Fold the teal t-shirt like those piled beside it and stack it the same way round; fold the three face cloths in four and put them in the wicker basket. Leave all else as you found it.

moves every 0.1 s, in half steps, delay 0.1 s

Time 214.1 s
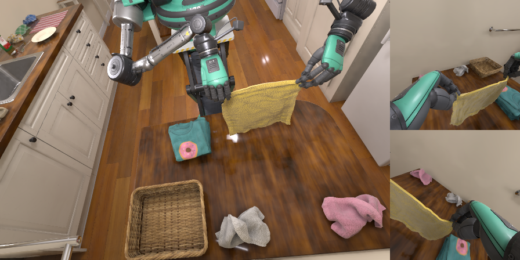C555 R503623361507600499512499401000t515553620i524557626m504551623r487550622l473552609e414604390 L561619363437578500503503600000t512448619i521447625m504442627r487452622l472450610e607591470

R505492503502512510500 L505512505504490501500
R504492501502510508500 L505510503504492501500
R502496502501506506500
L502500502
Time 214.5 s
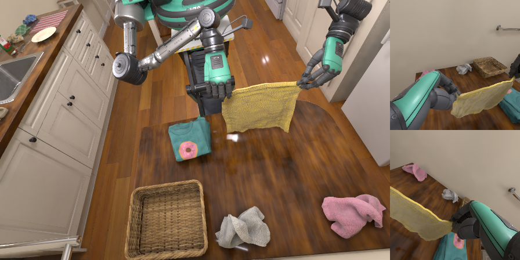C555 R503621361501600500504500400000t515553620i524557626m504551623r487550622l473552609e421602388 L562622363436577497497500600000t512448619i521447625m504442627r487452622l472450610e606593472

hold
hold
hold
hold
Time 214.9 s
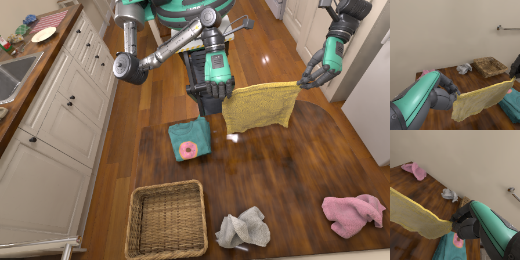C555 R503622361500600501504501400000t515553619i524557626m504551623r487550622l473552609e422602387 L563622364436577498497500600000t512448619i521447625m504442627r487452622l472450610e606593473

hold
hold
hold
hold
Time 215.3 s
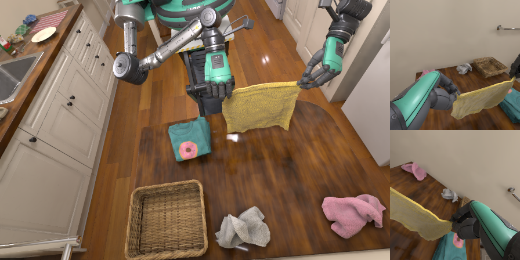C555 R503622361500600501504501400000t515553619i524557626m504551623r487550622l473552609e422602387 L563622364436577498497500600000t512448619i521447625m504442627r487452622l472450610e606593473

hold
hold
hold
hold
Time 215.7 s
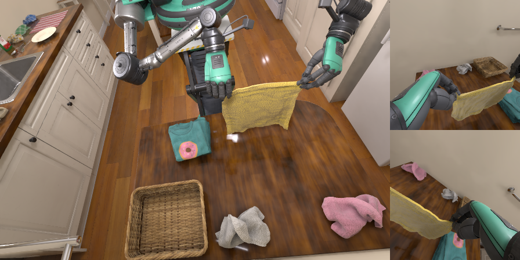C555 R503622361500600501504501400000t515553619i524557626m504551623r487550622l473552609e422602387 L563622364436577498497500600000t512448619i521447625m504442627r487452622l472450610e606593473

hold
hold
hold
hold
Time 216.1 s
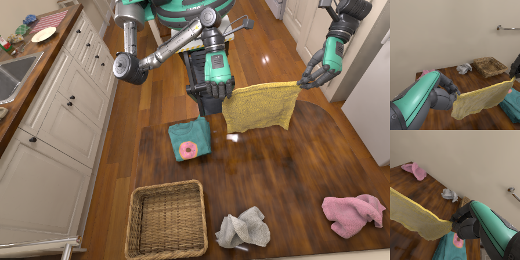C555 R503622361500600501504501400000t515553619i524557626m504551623r487550622l473552609e422602387 L563622364436577498497500600000t512448619i521447625m504442627r487452622l472450610e606593473

hold
hold
hold
hold
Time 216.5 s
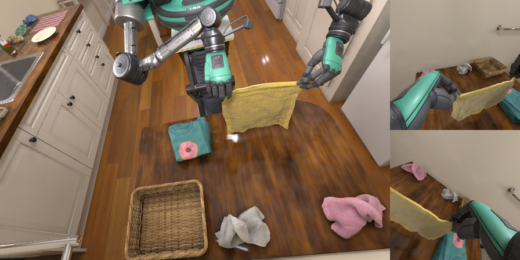C555 R503622361500600501504501400000t515553619i524557626m504551623r487550622l473552609e422602387 L563622364436577498497500600000t512448619i521447625m504442627r487452622l472450610e606593473

hold
hold
hold
hold
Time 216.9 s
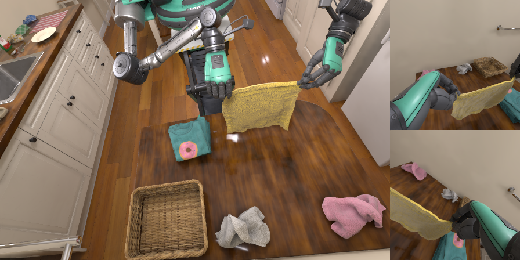C555 R503622361500600501504501400000t515553619i524557626m504551623r487550622l473552609e422602387 L563622364436577498497500600000t512448619i521447625m504442627r487452622l472450610e606593473

hold
hold
hold
hold
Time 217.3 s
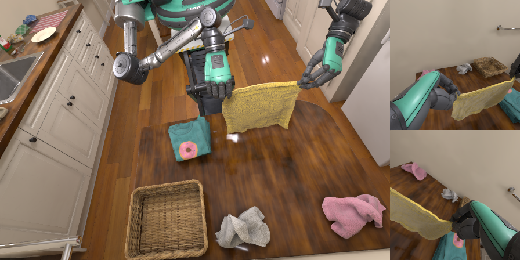C555 R503622361500600501504501400000t515553619i524557626m504551623r487550622l473552609e422602387 L563622364436577498497500600000t512448619i521447625m504442627r487452622l472450610e606593473

hold
hold
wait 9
R500504500498500500500 L500506500
R500508498 L500514500498500500500
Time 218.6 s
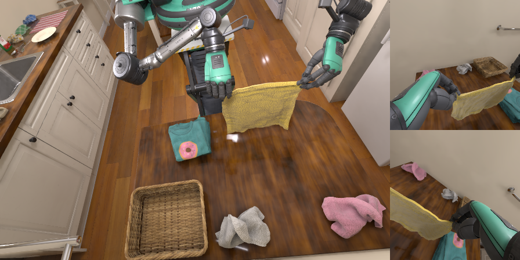C555 R503622361500600501504501400000t515553619i524557626m504551623r487550622l473552609e422602387 L563622364436577498497500600000t512448619i521447625m504442627r487452622l472450610e606593473

R500512498498500498500 L500520498
R500514498496500499500 L500522498498500500500
R500516498 L500524498496500499500e498502502
R500518498496500501500 L500524498
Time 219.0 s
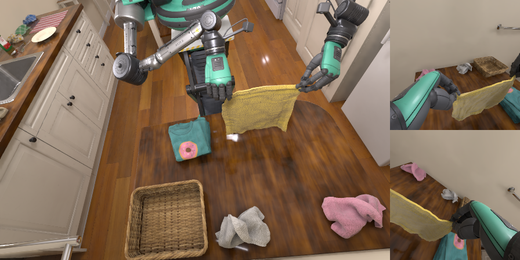C555 R504624361500600498504498400000t515553620i524557626m504551623r487550622l473552609e421603388 L562626363436577497497501600000t512448619i521447625m504442627r487452622l472450610e605594473

R501520496496500501500 L499526496496498501500
R501520494496500499500 L501528494496498501500
R500522490494502499500 L500528490496500501500
R500524488494502499500 L499526486494500499500
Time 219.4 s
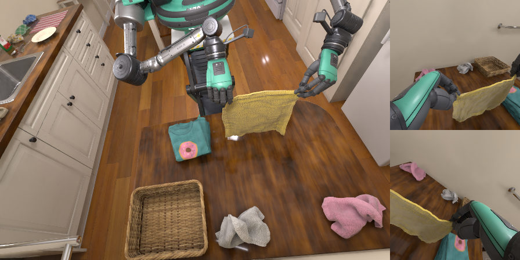C555 R504628360500600496504496400000t515553620i524557626m504551623r487550622l473552609e420604389 L562631362436576494496504600000t512448619i521447625m504442627r487452622l472450610e604595473

R499524482494500499500 L501526482494500499500
R499524476 L501526475494500499500
R500526469494500501500 L500526469494500499500
R502528467494500501500 L502526467494500499500
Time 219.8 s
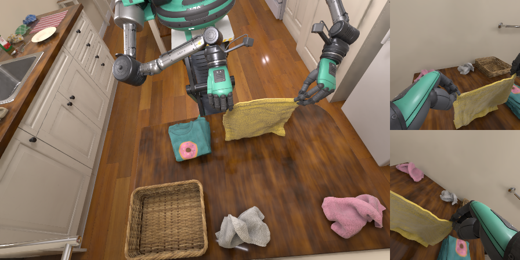C555 R504633356501600492504492400000t515553620i524557626m504551623r487550622l473552609e419605390 L562637358436576491497509600000t512448619i521447625m504442627r487452622l472450610e604598470

R502530467494500499500 L502528467494498499500e493520473
R500530469494500499500 L502530467494498499500e489524476
R500530469492500500500 L502532469494500499500e483532477
R500530467492500500500 L502532469494500499500e479536476
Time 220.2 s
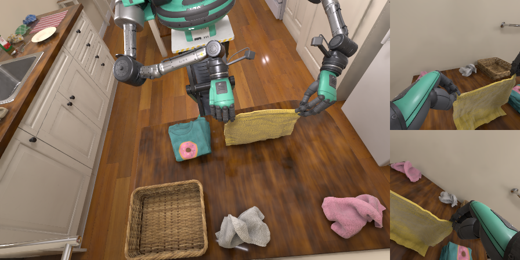C555 R504640349500599487504487401000t515553620i524557626m504551623r487550622l473552609e418606391 L563643351436576488496513599000t512448619i521447625m504442627r487452622l472450610e602602464

R500532467494500499500 L500532469494500499500e479536477
R500532469494500499500 L500532469494500499500e477534476
R501532471494500499500 L500532469494500499500e475534476
R501528471491500498500 L500530469492498500500e475530476
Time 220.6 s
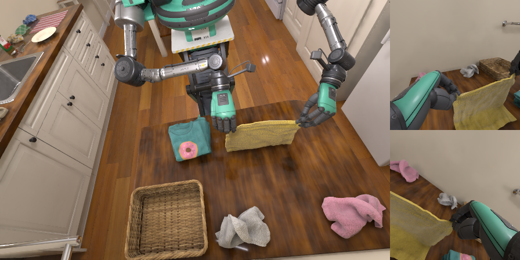C555 R504647342500599483504483402000t515553619i524557626m504551623r487550622l473552609e418608391 L563650344436575485497517598000t512448619i521447625m504442627r487452622l472450610e598610459

R501530473494500499500 L501530473494498499500
R501528473494500499500 L501528475494500499500
R501526475494500499500 L501526475494500499500
R499524476494500499500e506500499 L499524476
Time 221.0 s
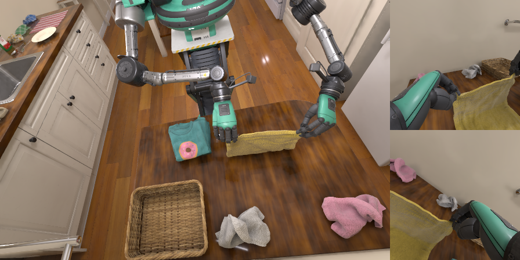C555 R505653336501598478504478402000t515553619i524557626m504551623r487550622l473552609e420609392 L563657338436575481497522598000t512448619i521447625m504442627r487452622l472450610e592616454

R500522478e506498497 L500522478496500501500
R500520480496500499500 L500520480494500499500
R501518482496500499500 L501520484
R499516484496500501500 L501516485496498499500
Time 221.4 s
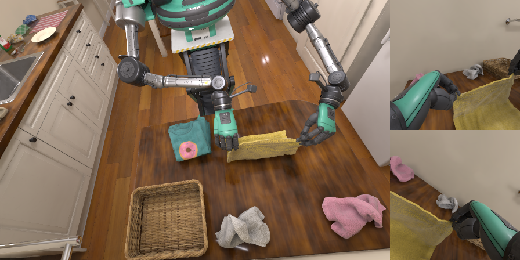C555 R505658331501597475504475403000t515553619i524557626m504551623r487550622l473552609e421609392 L563662333436574479497525597000t511448619i521447625m504442627r487452622l472450610e588620449

R500514488496500501500 L502514487
R500512490 L500510488
L501506494498500500500
R500502498
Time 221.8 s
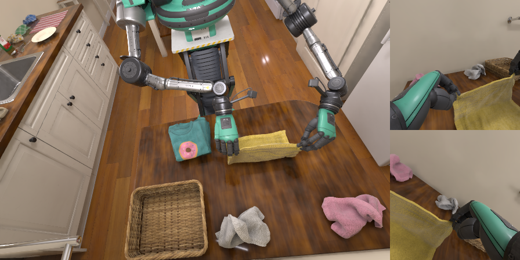C555 R505662328501596473504473404000t515553619i524557626m504551623r487550622l473552609e422610392 L563665330437574477496527596000t511448619i521447625m504442627r487452622l472450610e585622446

hold
hold
hold
L500500500
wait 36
R499500506496500499500 L501500506498500498500
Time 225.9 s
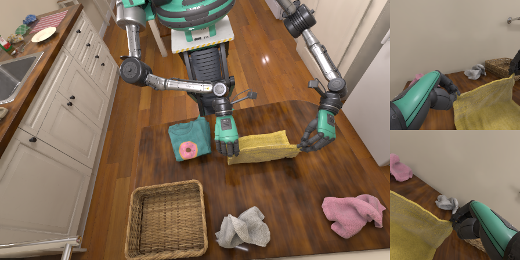C555 R505662327501596473504473404000t515553619i524557626m504551623r487550622l473552609e422610392 L563665330436573476496528596000t511448619i521447625m504442627r487452622l472450610e584622445

R499500515494500499500 L500500512495498497500
R498502519492500500500 L499500516493498495500
R498504521490500500500 L498502519491498494500
R499506525488502500500 L498504521488498492500
